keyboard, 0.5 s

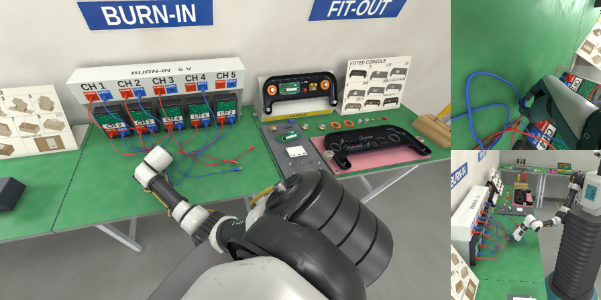R -245 662 501, 30 63 72, -90 44 0, 0, tips 14 36 125, 16 57 126, 7 44 63, -10 41 57, -22 42 51. Base. Head -49 49. Camera 688, 1 76 65, 100 -2 0

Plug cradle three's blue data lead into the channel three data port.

> a13 s11 e1 l19 ring 0 2 -1
